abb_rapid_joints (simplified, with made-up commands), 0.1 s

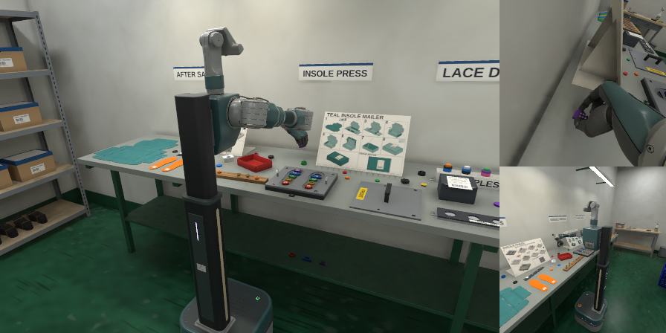R joints 75 16 -86 63 40 -102 149, 692 -137 68, 37 -3 -93, -10 -99 0, 7, tips 15 31 124, 16 60 125, 7 44 69, -10 41 61, -21 40 55. Torso joints 721. Base. Camera -964 -734 603, 81 47 -35, 49 -87 -4
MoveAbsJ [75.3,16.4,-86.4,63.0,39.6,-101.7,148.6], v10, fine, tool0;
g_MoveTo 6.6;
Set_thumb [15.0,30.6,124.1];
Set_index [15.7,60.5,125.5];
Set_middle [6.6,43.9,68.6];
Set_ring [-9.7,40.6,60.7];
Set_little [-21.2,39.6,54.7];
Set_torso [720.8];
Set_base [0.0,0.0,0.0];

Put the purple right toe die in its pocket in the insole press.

MoveAbsJ [75.6,20.5,-85.2,72.0,40.7,-107.0,151.6], v400, fine, tool0;
g_MoveTo 0.0;
Set_thumb [16.7,47.2,118.7];
Set_index [18.1,43.5,119.5];
Set_middle [6.6,43.8,66.6];
Set_ring [-9.8,40.6,58.6];
Set_little [-20.9,39.6,53.5];
